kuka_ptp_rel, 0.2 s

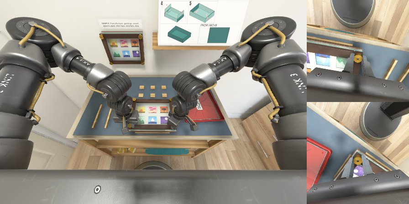R joints 103 12 -115 132 -65 -5 157, 362 -116 75, 0 0 -100, -75 66 0, 24. L joints 103 14 -116 133 -65 -6 -157, 363 128 75, 0 0 -100, 4 100 0, 22. Torso joints 707. Base. Head 0 53. Camera 125 0 595, 61 0 -79, 0 -100 0

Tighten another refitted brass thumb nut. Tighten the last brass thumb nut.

R: PTP_REL {A1 -0.01, A2 0.00, A3 0.01, A4 -0.02, A5 -0.01, A6 0.01, A7 0.10}
R: GRIP(38.8)
L: PTP_REL {A1 -0.01, A2 -0.01, A3 0.00, A4 0.00, A5 -0.01, A6 -0.03, A7 -0.26}
L: GRIP(37.2)
